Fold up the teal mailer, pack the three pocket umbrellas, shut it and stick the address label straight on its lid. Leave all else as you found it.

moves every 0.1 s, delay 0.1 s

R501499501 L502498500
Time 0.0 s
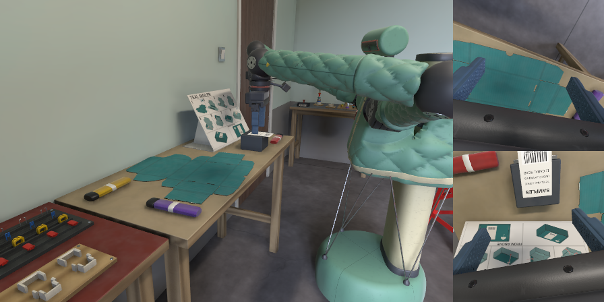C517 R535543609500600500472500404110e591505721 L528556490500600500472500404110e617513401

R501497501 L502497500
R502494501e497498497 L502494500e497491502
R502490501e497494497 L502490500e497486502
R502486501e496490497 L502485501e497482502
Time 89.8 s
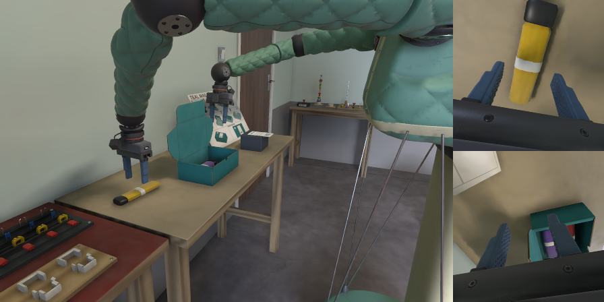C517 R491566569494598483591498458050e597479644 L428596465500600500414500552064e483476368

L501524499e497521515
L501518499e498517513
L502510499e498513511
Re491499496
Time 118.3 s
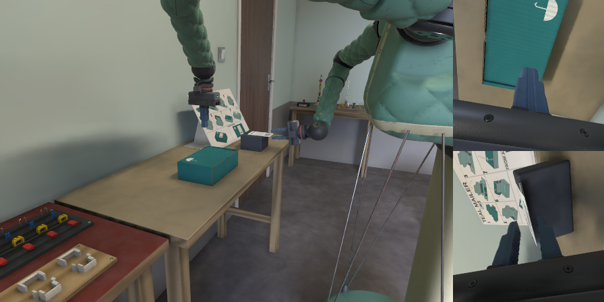C517 R555586594410517539516598493024e660497653 L479560519500600500409500542000e480445407

L500499499
hold
hold
hold
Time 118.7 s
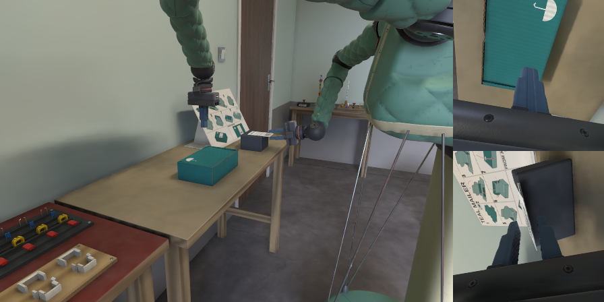C517 R553586594410518539516598492024e659497653 L479560519500600500409500542000e480445407

hold
R500499499500500500476
hold
hold
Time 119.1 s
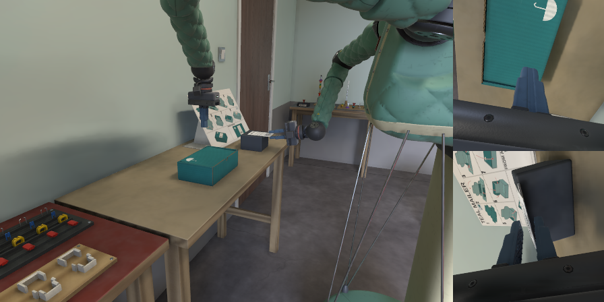C517 R553586594410518539516598492006e659497653 L479560519500600500409500542000e480445407

hold
R504498498500500499500
R509493495
R516485492
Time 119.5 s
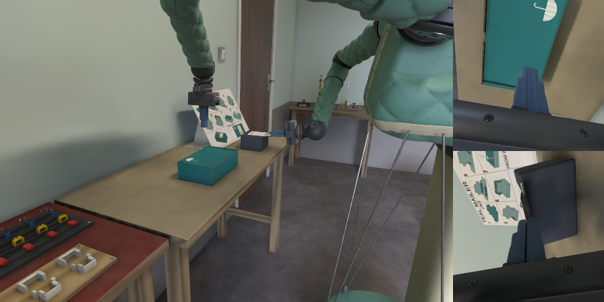C517 R553585594409517539515599493000e659497653 L479560519500600500409500542000e480445407

R521476489
R515471484
R504467474
R489474466e474509501
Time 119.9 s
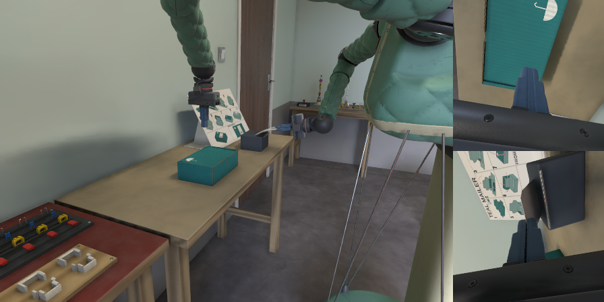C517 R560576589410518539516598493000e666494653 L480560519500600500409500542000e480445407

R473486461e449521499
R464496459e434529495
R462499458e431531491
R464499459e435530487
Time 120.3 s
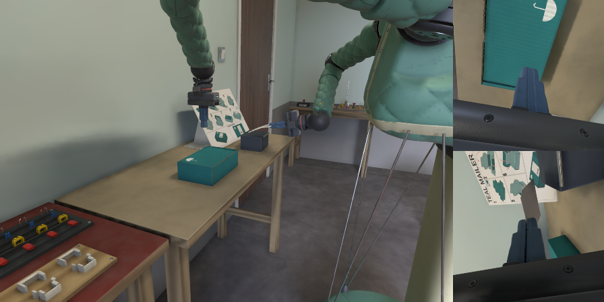C517 R548571573410518539516598493000e649501652 L479560519500600500409500541000e480445407

R464498457e435529483
R464498457500501500500e436527480
R464498458e440525477
R464499459e443523475
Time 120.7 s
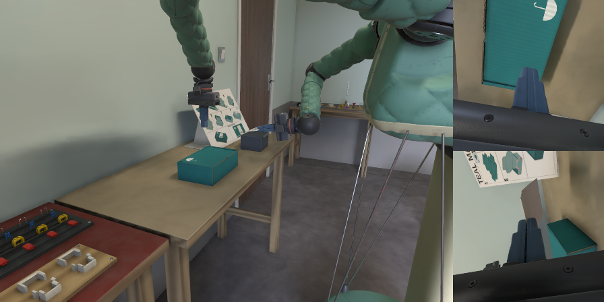C517 R533571556410518540516598492000e622513646 L479560519500600500409500542000e480444407

R463499458e444521473
R462498458e447519471
R464498459e451517469
R464498459e453516467
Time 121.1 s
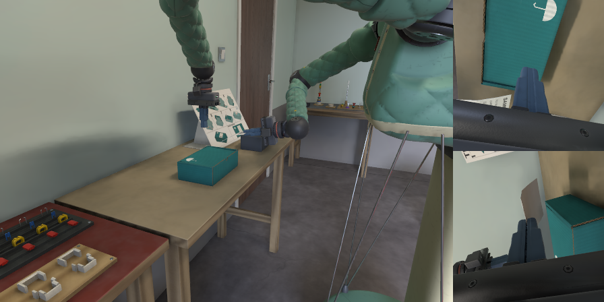C517 R517571539410518540516598492000e599523634 L479560519500600500409500542000e480445408

R463499458500500500500e454515465
R463498458e457513464
R464498459e461512464
R472498467500500500500e470509471
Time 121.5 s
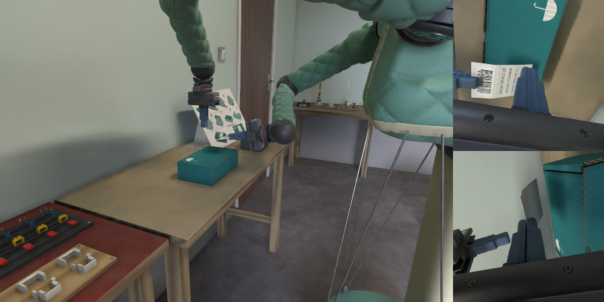C517 R501571522410518540516598492000e580529620 L479560519500600500409500542000e480444408

R487499483
hold
hold
hold
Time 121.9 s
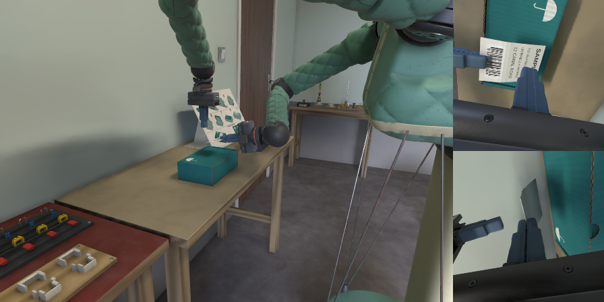C517 R496571516410518541516598492000e572532612 L479560519500600500409500542000e480444408

hold
R500499499
R500500499
hold
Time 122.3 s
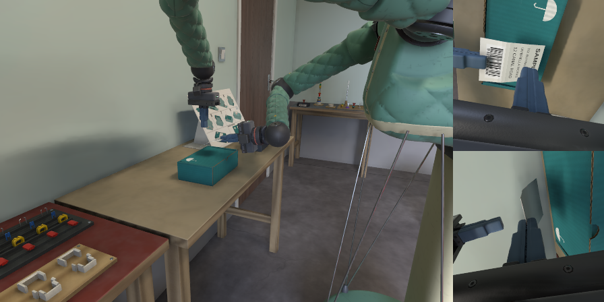C517 R496571516410518540516598492000e572532612 L479560519500600500409500541000e480444408

hold
hold
R500511500 L499514504
R498523500501499501500 L497529510
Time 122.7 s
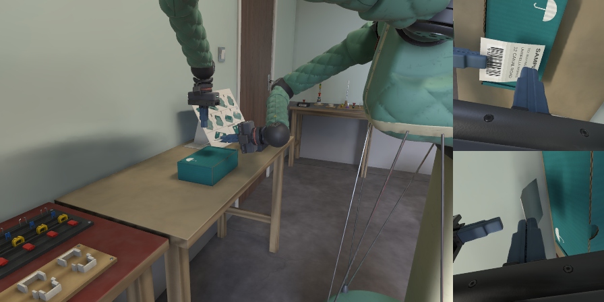C517 R496571516410518540516598492000e573532612 L479560519500600500409500542000e480444408

R500527500e502510495 L496539512e496532524
R502521499e500507495 L496535511e498528523
R504515497 L498521506
R504511497 L501509502
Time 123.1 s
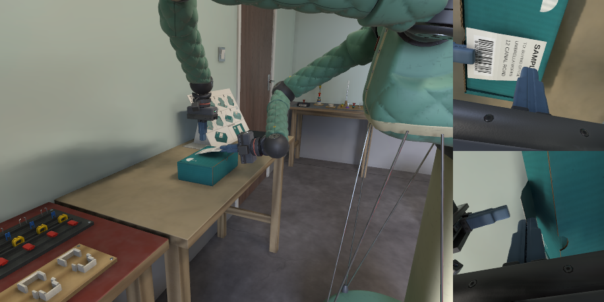C517 R495582516410517540515599493000e574536611 L477576524500600500409500542000e479454415

R502505498 L501515499
L502530498e498527510
R500499499 L501531499500501500500e499525512
L500521500
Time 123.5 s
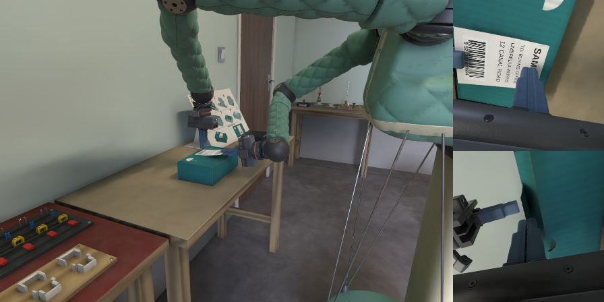C517 R496584516410517540515599493000e574537610 L478585525500600500409500542000e479459418

L500509499
hold
hold
R501498499500500500513
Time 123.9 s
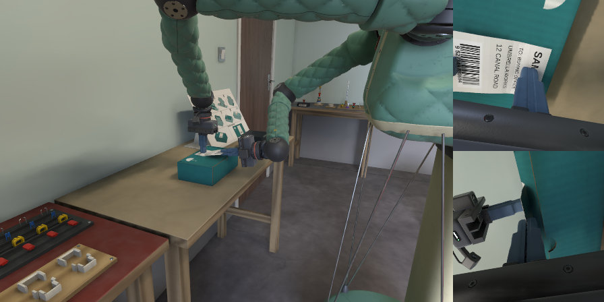C517 R496584516410517540515599493000e574537610 L477587525500600500409500542000e479462419

R501497499
R501496499
R503496498
R512495494
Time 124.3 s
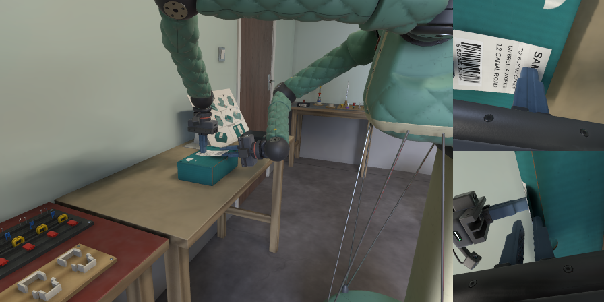C517 R496583516410517540515599493013e574537610 L477587525500600500409500542000e479462419

R523494491e501503499
R531487501 L500497499
R534480516 L503491497
R531478531e526482532 L517491491
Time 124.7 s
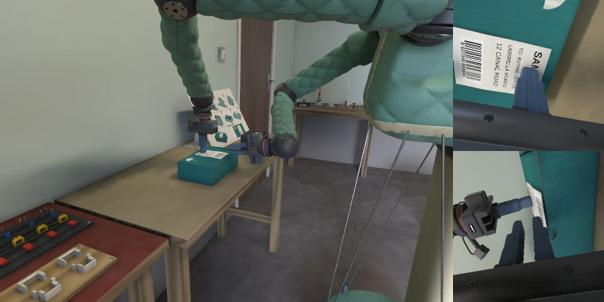C517 R506580516410517540516599493013e576538611 L477587525500600500409500542000e479462419

R525478539e530475536 L531496486
R520478542e533472537 L526504488
R519479542e536471536 L511509495
R518480543e539470535 L502509498
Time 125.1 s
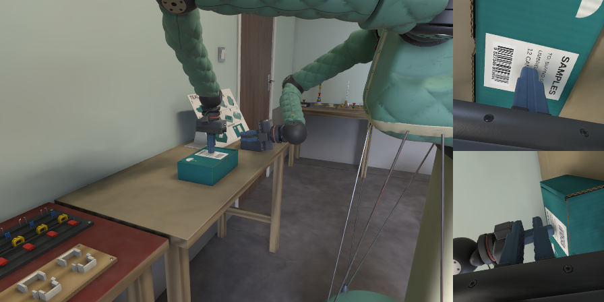C517 R516571532410517540516599493013e588529626 L486587521500600500409500542000e479460417

R516482539e538472530 L500502499
R510488526 L499496498
R504494509 L502491497
R500498499 L516491491e500496497
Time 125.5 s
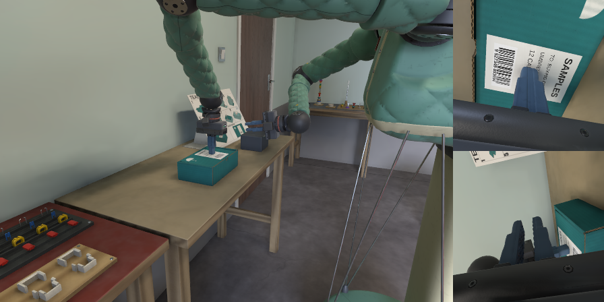C517 R521565546410517539516599493013e603518638 L486587521500600500409500542000e479461416

L530497485e500496498
L524505488
L510510494
L502508499
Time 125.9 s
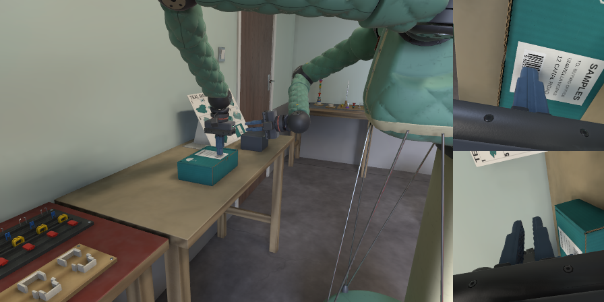C517 R521565546410517540516599493013e604518638 L495587517500600500409500542000e479458415

L500502499
L500496499
L500490499
L500490499
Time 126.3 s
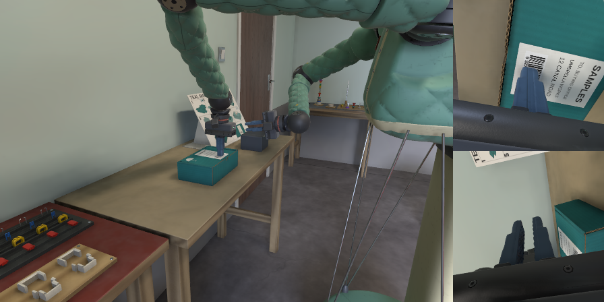C517 R521566546410517540516599493013e604518638 L495587517500600500409500542000e479459415

hold
hold
L501498499
hold
hold
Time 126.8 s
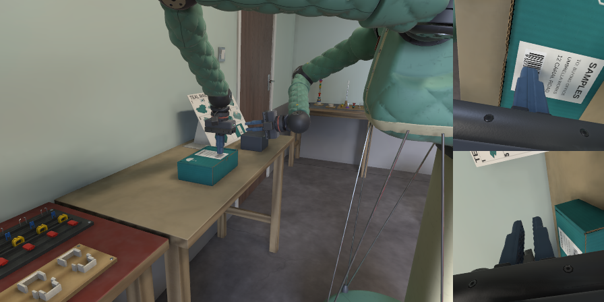C517 R521565546410517540516599493013e604518638 L495585517500600500409500542000e479458414

hold
hold
R501498498
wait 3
R500499498500500500537 L497480499500500500540e501492499
L493461500500500500540e502480493
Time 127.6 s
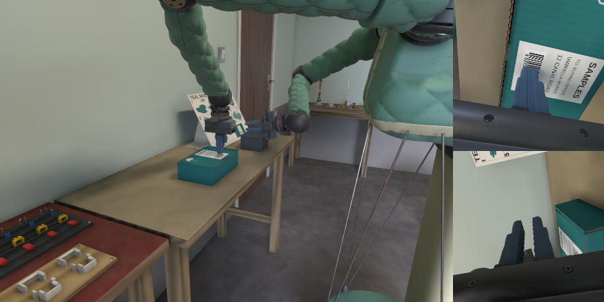C517 R521565546410517540516599493013e603518638 L494585517500600500409500542000e479458414

L487452498500500500540e502478487
L483453495500500500525e502481484
R501499499 L479456494e503481485
L479459494
